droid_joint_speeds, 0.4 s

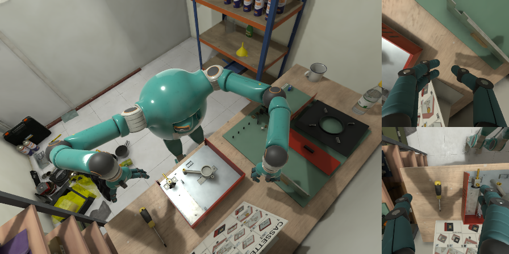R joints 142 108 -87 118 -62 109 122, 353 -371 218, 0 -2 -100, -18 98 -2, 126, tips 0 -75 145, 12 74 147, -12 74 147. L joints 117 47 -72 70 -82 99 93, 593 117 114, 0 0 -100, 73 68 0, 22, tips 0 20 146, 12 -19 147, -12 -19 147. Torso joints 410. Base. Camera 727 -192 972, -52 18 -83, 51 85 -13

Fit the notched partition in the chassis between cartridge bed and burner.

[0.00, 0.00, 0.00, 0.00, 0.00, 0.00, 0.00, 0.00, 0.000, 0.000, 0.000, 0.000, 0.000, 0.000, 0.000, 0.000, 0.000, -0.06, 0.21, -0.03, -0.11, 0.00, -0.02, 0.88, 0.82, 0.000, 0.000, 0.000, 0.000, 0.000, 0.000, 0.000, 0.000, 0.000, 0.000, 0.000, 0.000, 0.000]
